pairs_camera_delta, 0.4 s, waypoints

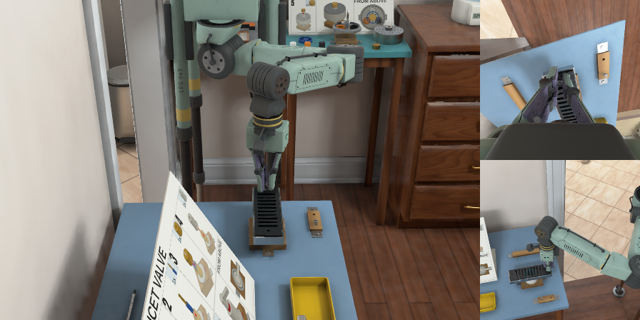R 61 49 1426, 1 86 50, 96 13 -25, 7. Base. Camera 1674, -1 -86 -51

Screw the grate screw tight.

position x=-2 y=+0 z=+0 rotation rx=-0.2 ry=-10.3 rz=-6.1 grip=+15 | base forward=+0 left=+0 turn_left=+0.0
